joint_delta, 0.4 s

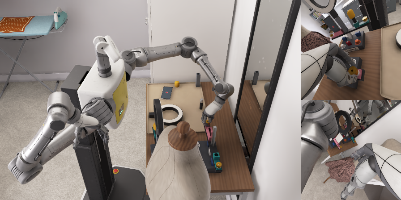R joints 125 147 -66 125 -46 113 158, 129 -427 570, -3 -23 -97, 76 63 -17, 104, tips 9 -10 133, 25 112 135, 7 113 135, -11 113 131. L joints 79 53 -90 88 133 -68 -94, 585 194 159, -2 0 -100, 63 78 -1, 22, tips 15 -29 134, 26 -68 136, 6 -67 135, -11 -47 60. Torso joints 795. Base. Camera 588 -1190 1515, -19 73 -65, 98 22 -4

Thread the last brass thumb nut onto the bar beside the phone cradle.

Rt500500500i500500500m500500500r500500500 L495497500496497502497485t499488497i499507498m500506498r500501500 B500500500
